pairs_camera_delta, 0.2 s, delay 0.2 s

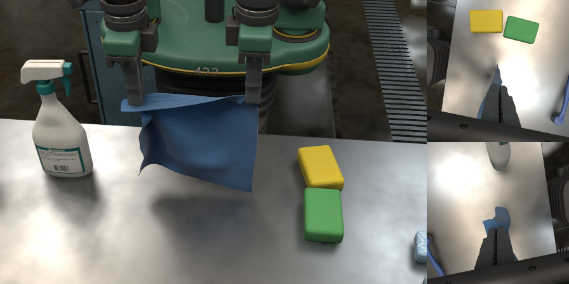R -132 -79 906, 1 73 68, 11 -68 73, 3. L 66 -80 877, 1 73 68, -10 68 -73, 2. Base. Camera 786, -1 -73 -68

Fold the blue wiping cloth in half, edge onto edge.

R: position x=+0 y=+0 z=+0 grip=+3 | L: rotation rx=+0.1 ry=+0.0 rz=+0.0 grip=+3 | base forward=+0 left=+0 turn_left=+0.0
